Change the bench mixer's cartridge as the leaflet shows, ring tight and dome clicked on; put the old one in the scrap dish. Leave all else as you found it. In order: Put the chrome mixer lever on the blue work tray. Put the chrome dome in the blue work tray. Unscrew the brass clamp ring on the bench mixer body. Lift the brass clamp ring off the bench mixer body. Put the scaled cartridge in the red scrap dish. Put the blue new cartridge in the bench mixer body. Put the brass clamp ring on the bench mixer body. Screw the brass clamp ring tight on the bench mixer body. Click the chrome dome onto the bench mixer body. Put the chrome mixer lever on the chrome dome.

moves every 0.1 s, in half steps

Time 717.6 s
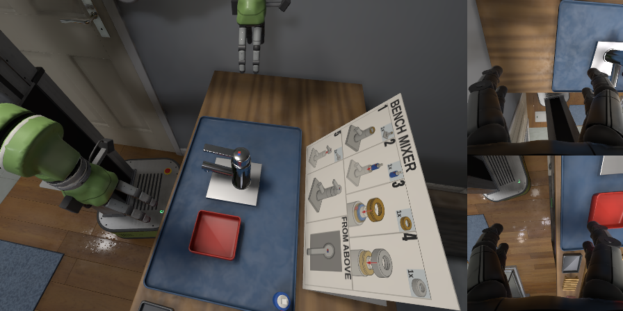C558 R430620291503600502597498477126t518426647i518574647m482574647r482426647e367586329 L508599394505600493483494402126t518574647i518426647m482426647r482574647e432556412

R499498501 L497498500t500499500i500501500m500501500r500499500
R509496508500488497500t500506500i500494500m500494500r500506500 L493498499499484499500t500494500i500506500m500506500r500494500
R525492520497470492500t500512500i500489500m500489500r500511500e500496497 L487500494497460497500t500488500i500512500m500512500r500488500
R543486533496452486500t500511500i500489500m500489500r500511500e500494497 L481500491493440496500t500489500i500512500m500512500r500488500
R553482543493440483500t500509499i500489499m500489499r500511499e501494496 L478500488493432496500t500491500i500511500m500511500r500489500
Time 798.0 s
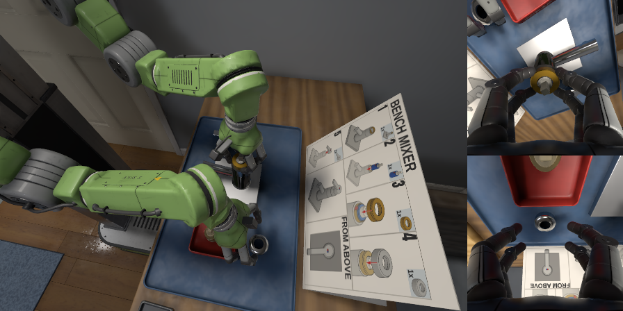C558 R503639277533594494517500599069t518457647i518542647m482542646r482458646e406593293 L499624321500600500429500571028t519522646i518478646m482478646r482521645e437580364

L496496502500610500500t500487496i500518494m500519494r500483495
L496496502500612500500t500486495i500520493m500522492r500480493
L496496502500612500500t499484494i500523491m500524490r500478491
L496496502500612500500
L496496502500612500500
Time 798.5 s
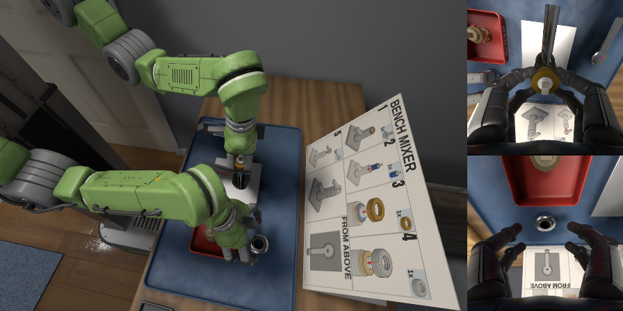C558 R503639277533594494517500599069t518457647i518542647m482542646r482458646e406593293 L499624321500600500520500598026t519521646i518479646m482479646r482521646e437579364

L496496502499612499500
L496496502499612499500
L496496502500612500500
L497496503500612500500
L497496503500612500500
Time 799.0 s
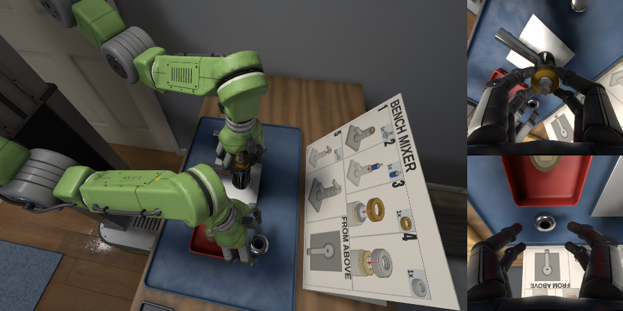C558 R503639277533594494517500599069t518457647i518542647m482542646r482458646e406593293 L499624321500600500593500537026t519521646i518479646m482479646r482521646e437578364

L497496503500612500500
L497496503499612499500
Re504496498 L497496503499612499500e500500500
L497496503500612500500
L497496503500612500500
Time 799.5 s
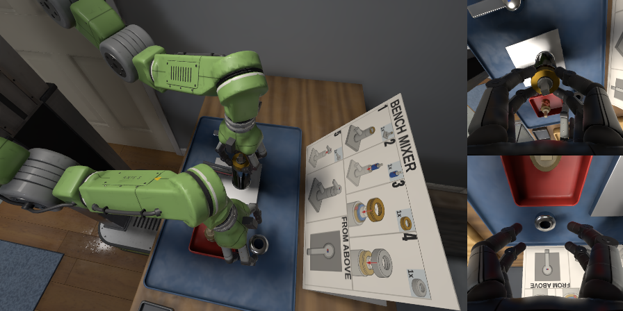C558 R503639277533594494517500599069t518457647i518542647m482542646r482458646e406593293 L499625321500600500582500443026t519521646i518479646m482479646r482521646e436577364

L497496503500612500500
L497496503500612500500
L497496503500612500500
L497496503499612499500
L497496503499612499500i501522491m501523491r501478491
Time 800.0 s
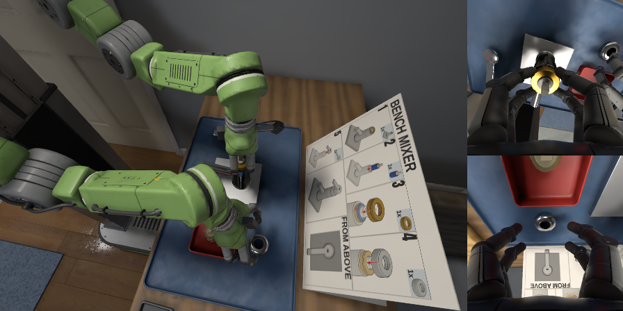C558 R503639277533594494517500599069t518457647i518542647m482542646r482458646e406593293 L499625321500600500497500400027t519521646i518479646m482479646r482521646e436575365

L497496503500612500500
L496496502500604500500
L496496502500568500500
L496496502500528500500
hold
